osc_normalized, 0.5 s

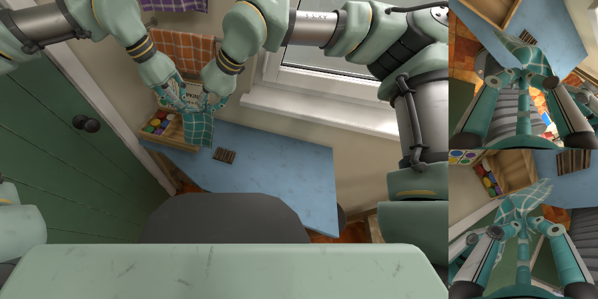R 478 60 320, 17 44 -88, -91 -28 -32, 0, tips 0 -5 148, 10 7 148, -6 3 148. L 491 135 318, 6 -32 -94, 77 -59 25, 0, tips 0 5 148, 8 -7 150, -7 -3 148. Base. Head 0 54. Camera 99 1 619, 58 0 -82, 0 -100 0

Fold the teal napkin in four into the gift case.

[0.315, 0.455, -0.001, -0.009, -0.047, -0.125, 0.72, 0.000, 0.000, 0.000, 0.000, 0.000, 0.000, 0.000, 0.000, 0.000, 0.350, 0.453, -0.013, -0.012, -0.053, -0.111, 0.70, 0.000, 0.000, 0.000, 0.000, 0.000, 0.000, 0.000, 0.000, 0.000, 0.000, 0.000, 0.000, 0.000, 0.000]
